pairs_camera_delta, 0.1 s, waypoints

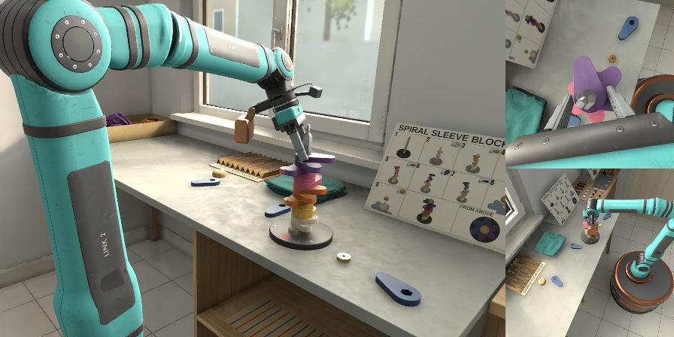R 132 -40 999, 38 91 14, -28 26 -92, 62. Base. Camera 467, 3 -96 -28

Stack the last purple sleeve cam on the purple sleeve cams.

position x=+0 y=+1 z=+0 rotation rx=+0.1 ry=+0.3 rz=+0.5 grip=+11 | base forward=+1 left=+0 turn_left=+0.0
